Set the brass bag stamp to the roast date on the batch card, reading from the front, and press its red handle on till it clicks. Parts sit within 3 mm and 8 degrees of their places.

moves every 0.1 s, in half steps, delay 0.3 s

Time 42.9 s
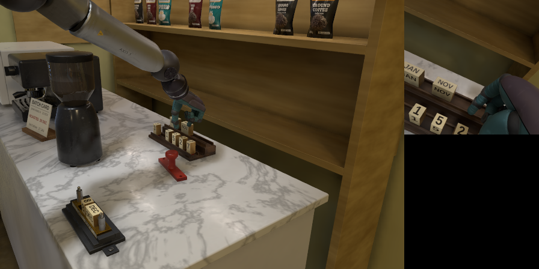C520 R490581487480595524579501561018t515524624i515570626m506543574r490540566l479539559e424489399

hold
hold
hold
R499498496
R500498494
hold
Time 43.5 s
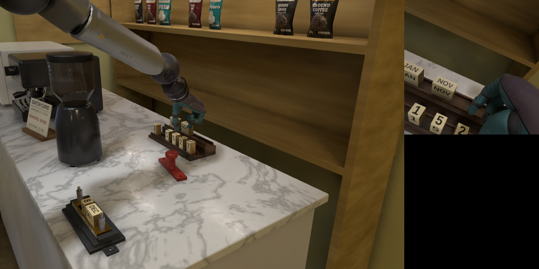C520 R490582487481595525579500561018t515524624i515570626m506543574r490540566l479539559e425491400

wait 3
R499510497501500498500
R501524498
R500542500
R500552500
R501550498
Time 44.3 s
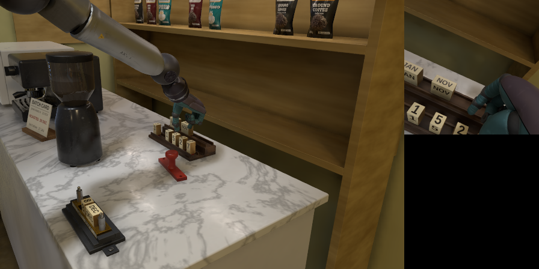C520 R490582487481595525579500561018t515524624i515570626m506543574r490540566l479539559e425490399

R499542496
R499526496
hold
hold
hold
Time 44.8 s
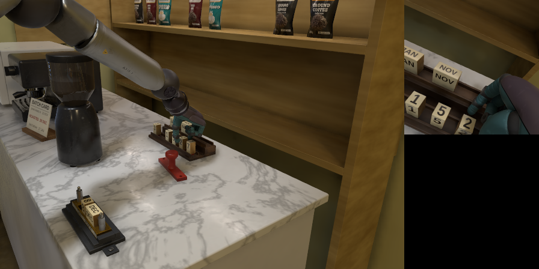C520 R490592487481595525579500561018t515524624i515570626m506543574r490540566l479539559e427496401

hold
Rt500505500i500494500
hold
Ri500494500
Rt500504500i501494500
Rt500504500i501494500
Rt500501500
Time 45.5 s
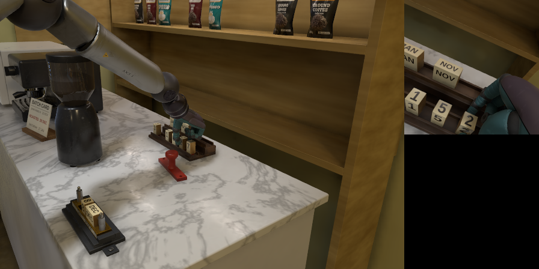C520 R490593487481595525579500561012t515527624i515566626m506543574r490540566l479539559e428497401

Rt500503499i500495498m500500499r500500499
Rt500505498i500493497m500500497r500500497l500500497
Rt501508498i501493498
Rm500500497r500500497
R501492498m500500497r500500497l500500498
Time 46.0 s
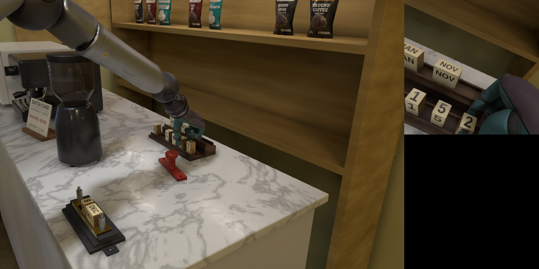C520 R490593487482595525579500561008t515529625i516561626m506543574r490540566l479539559e428497401

R501480498m500500497l500501498
R499460497e482486503
R499436496m500500497r500501498l500501498e480470498
R495416490e475452492
R492400481e474434483
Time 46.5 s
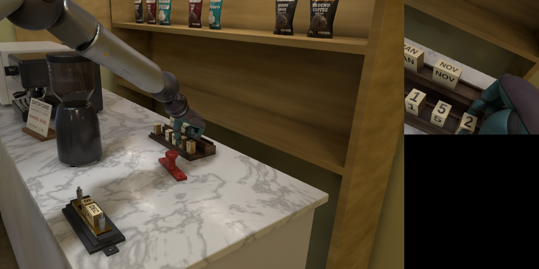C520 R490592487481595525579500561008t515530624i516560626m506544569r490540561l478540555e428497401

R479408455
R464430421
R446460393
R437482375
R432494369
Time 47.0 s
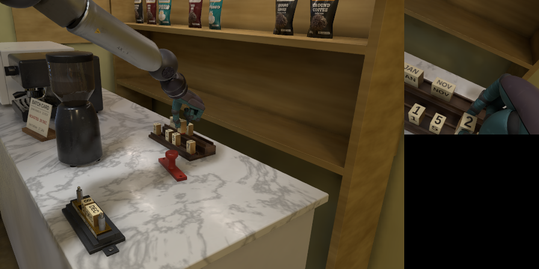C520 R489577485482595525579499561008t515530624i516560626m506544566r490541559l478541553e423486398

R431500369
R429502368
R429502366
R429498366
R431496369
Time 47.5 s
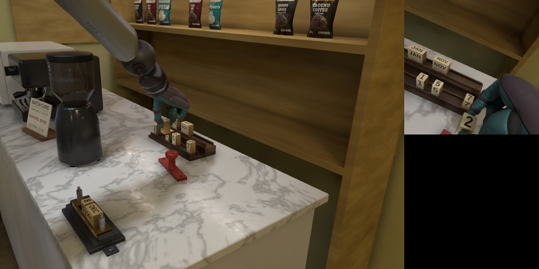C520 R478572462482595525580499560008t515530624i516560626m506544566r490541559l478541553e426463380

R427496372
R429496373e530478386
R430498371e519480393
R432498369e509482398
R432500371e499482403
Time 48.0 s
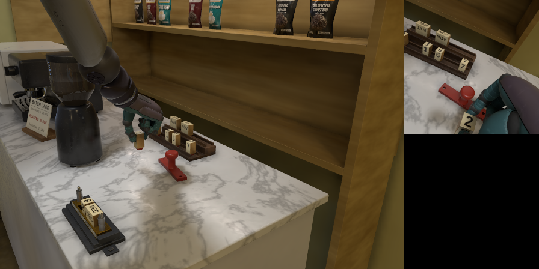C520 R464572436482595525580499560008t515530624i516560626m506544566r490541559l478541553e442454352

R432500371e492484407
R438508384e498494420
R450522406499500502500
R464540434
R481556462
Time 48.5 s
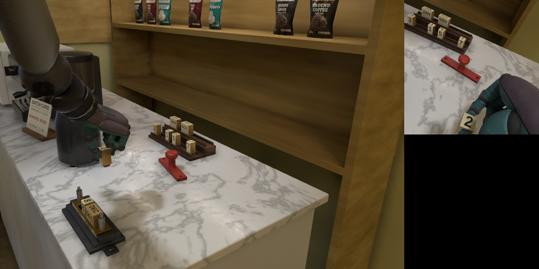C520 R450572410482595525580499561008t515530624i516560626m506544566r490541559l478541553e444450331

R489560482
R496556492
R497542497
hold
hold
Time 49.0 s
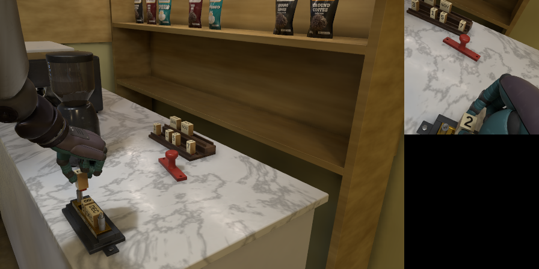C520 R443580397481595525580500561008t515530624i516560626m507544566r490541559l478541553e453457324

hold
hold
hold
hold
R498500499
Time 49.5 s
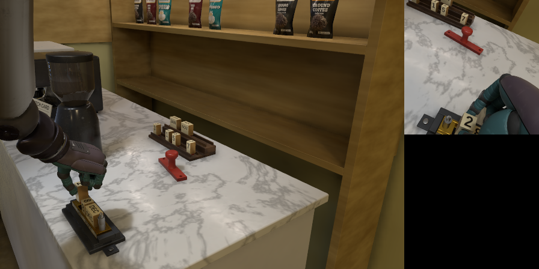C520 R443585397481595525580500561008t515530624i516560626m506544566r490541559l478541553e459463326

hold
R498500499
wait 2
R498500499
R498504499500502500500
R498508499501504498500
R500512500501506498500
R500512500501506498500
R498514499
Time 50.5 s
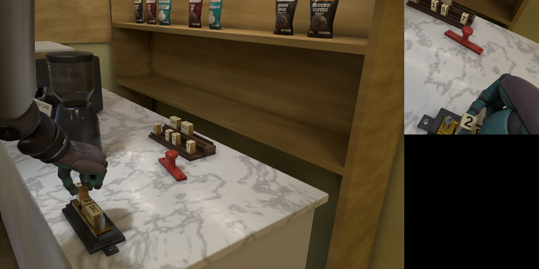C520 R443586398481595525580500561008t515530624i516560626m506544566r490541559l478541553e459464326

R499512497
R499512497
R499512497
R498514499t502507499r500501499
R498514499
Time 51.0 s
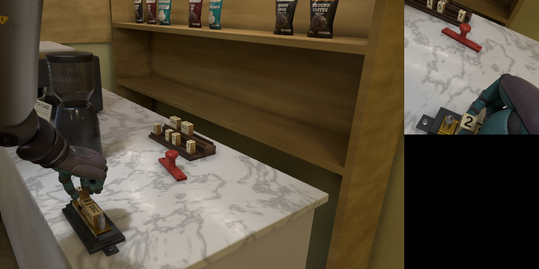C520 R443588398483595525582499558008t515530624i516560626m506544566r490541559l478541553e462467329

R498514499
R499512497
R499512497
R499510497
Re510516495
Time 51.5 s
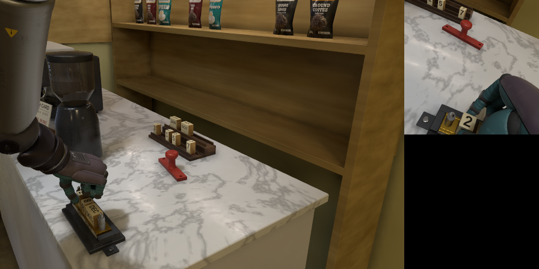C520 R443591398483595525581499558008t516530625i516561626m506544566r490542559l478541553e465471330

hold
R498498499e499500502
Re496496507
hold
hold
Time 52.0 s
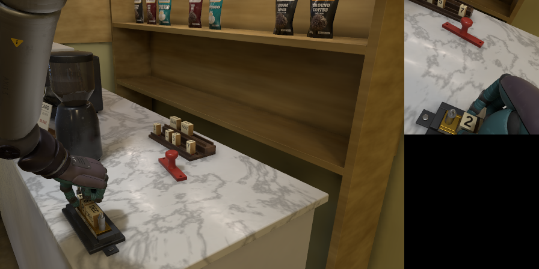C520 R443593398483595525582499558008t516530625i516561626m506544566r490542558l478541553e467473330

hold
hold
R498500499t500505499i500495499
Rt500501500i500499500
Rt500499500i500501500
Rt500497500i500503500
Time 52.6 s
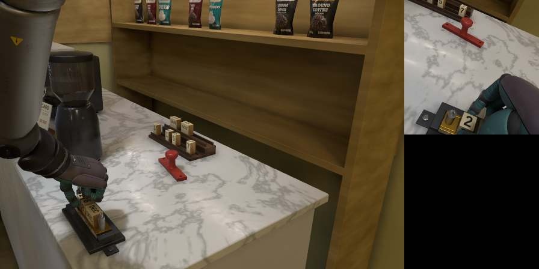C520 R443593398483595525582499558008t516530625i516561626m506544566r490542558l478541553e466473330

Rt501495500i500506500
Rt500493499i500509499m500499503r500500502l500499502
Rt499497499i499506499m500500505l501498503
Rt499499500m500500505r500497504l501499503
R499496497m500501505r500498504l501499503
R499484497t500501500m500500502l500500502
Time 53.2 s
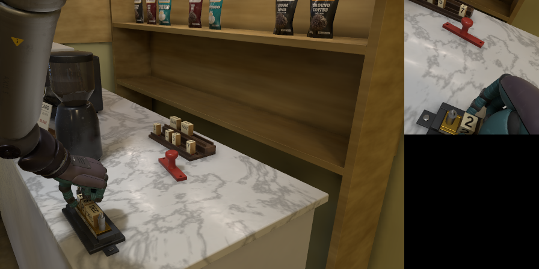C520 R443593398483595525582499558016t516524625i516567626m507543567r490542559l478540554e466473331

R499468497m500500502r500500502l500500502
R499440497
R499424497i500499500r500501502l500500501
R496424499l500500501
R496440499
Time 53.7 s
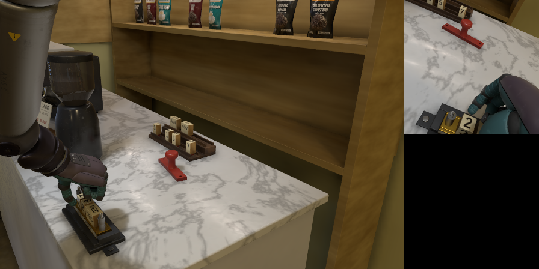C520 R443591398483595525582499558018t515524624i515570625m507543573r491539564l479539558e465470330

R498464499
hold
hold
hold
hold
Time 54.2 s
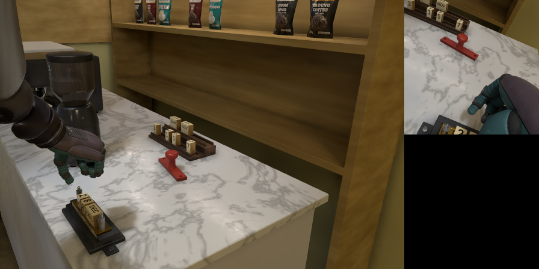C520 R443578398483595525582499558018t515524624i515570625m507543574r491540566l479539560e450455326

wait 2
Rt499495501i501506501m499500506
Rt499484502i500518502m498507525
Rt500472500i506528500m498531544
Rt500471498i507524499m498553542
Rt500480497i506517497m501549522
Ri504508498m504533505
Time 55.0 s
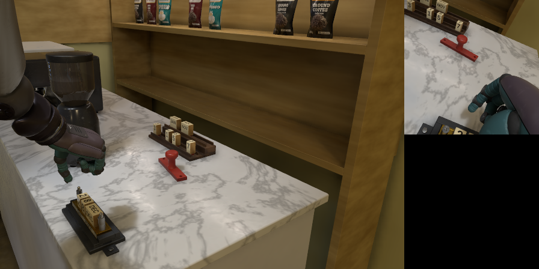C520 R443578398483595525582499558028t515518625i515578627m507543584r491540566l479539560e449454326

Rm502515500
hold
hold
hold
hold
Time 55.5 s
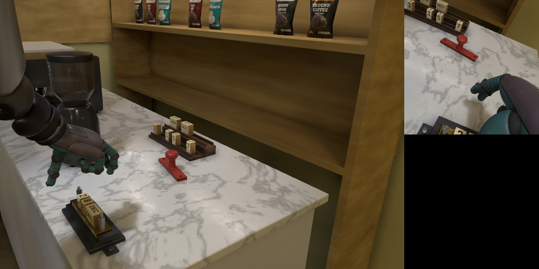C520 R443578398483595525582499558096t515488623i524605624m506604626r491540566l479539560e449454326

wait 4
R505498506501498498500t500506501i500496501m500497500
R513496519499496497500t500516501i500485501m500488499
R530494545495490494500t500515501i500486501m500489500
R545490569494484492500t500512500i500489500m500488500
R559486592490480491500t500510500i500489500m500488500
R567484605489476488500t500507500i500496500m500488500
R572482611489476488500t500505500i500496500m500495500
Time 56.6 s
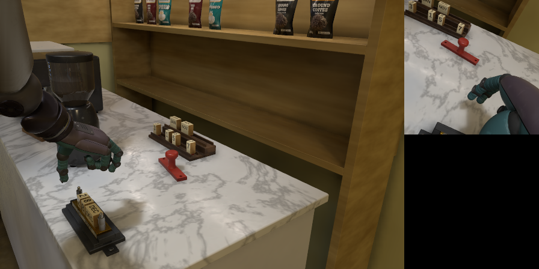C520 R446577402484596524580499560075t515503624i524591626m506595625r491540566l479539560e449454328

R573482614490474486500t500501500i500500499m501500500
R573482614490474486500t501505500i500497500m500499500r499500498l500500499
R573482614490474486500t500499500i499500500m500499500r499500500l501500500
R573482614490474486500t500504500i500497500m500497500r500500499l500500499
R573480614490474486500t500499500i500499500m500498500r500500501l500500501
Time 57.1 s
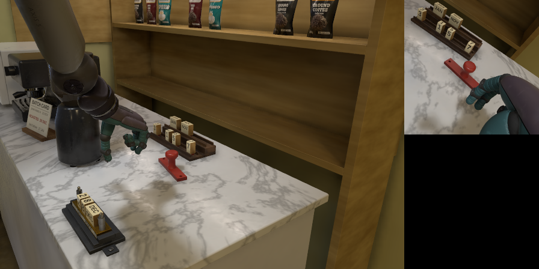C520 R460575423488598514569498573057t515512624i524583625m507584625r490540566l479539560e443452343

R571480613490474486500t500499500
R568486608488474486500e450552616
R559508590490480486500e476562595
R545530569493484489500e500564573
R527542540e517552545
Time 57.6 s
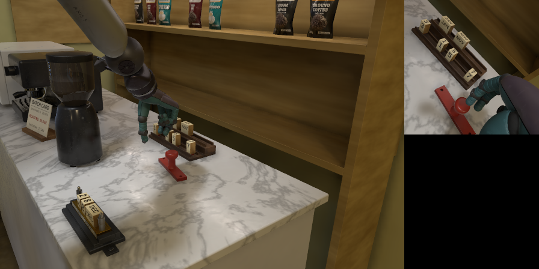C520 R475572446495600504554499584054t515513624i524581625m506581625r490540566l478539560e432456367

R514540517
R505526504
hold
hold
hold
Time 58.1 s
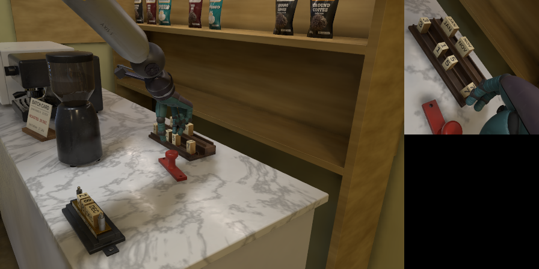C520 R483578458500600500546500589054t515513624i524581625m506581625r490540566l478539560e431466381

hold
R499498496
hold
R500498494
R500498494
R500498494
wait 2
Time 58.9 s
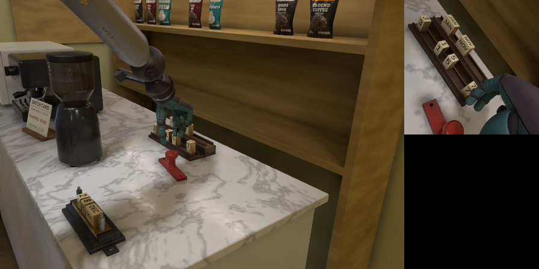C520 R483579458500600500546500589054t515513624i524581625m506581625r490540566l478539560e432467381

R501510496
R502524494
R504542495
R504552493
R504552495
R502546494
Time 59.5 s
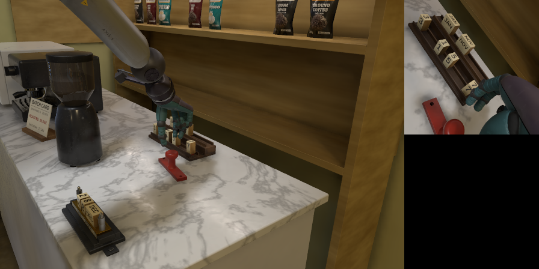C520 R483581457500600500546500589054t515513624i524581625m506581625r490540566l478539560e433468381

R499528496
hold
hold
hold
hold
